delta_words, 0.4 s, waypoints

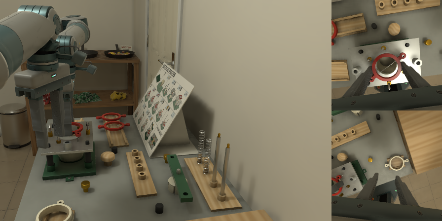R -259 309 622, 0 100 1, -27 1 -96, 52. L -305 396 882, 0 100 0, 25 0 -97, 87. Base. Camera 1326, 1 35 94, 100 -4 0

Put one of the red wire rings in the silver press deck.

R right 0 L down 3 away 1 tipaway 0 close 10 B500500500
